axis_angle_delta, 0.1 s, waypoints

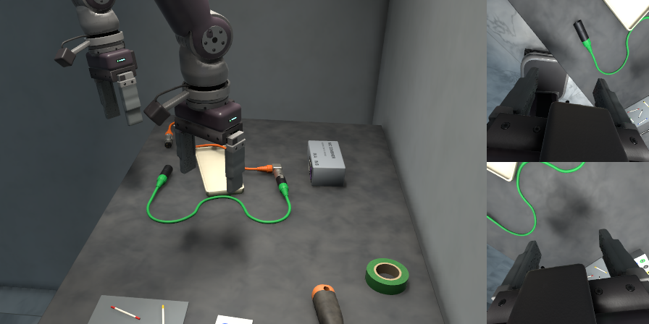R 445 -255 130, 3 0 -100, 22 -98 0, 87. L 436 17 141, 5 -19 -98, 0 -98 19, 82. Camera 22 -845 543, 56 68 -48, 77 -63 1

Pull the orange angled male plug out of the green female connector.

right position: 4.5 1.5 -0.9; rotation: -0.07 -0.24 0.97 9.8; gripper: 8.4
left position: 1.9 -1.0 0.7; rotation: -0.96 -0.29 0.00 9.5; gripper: 7.6
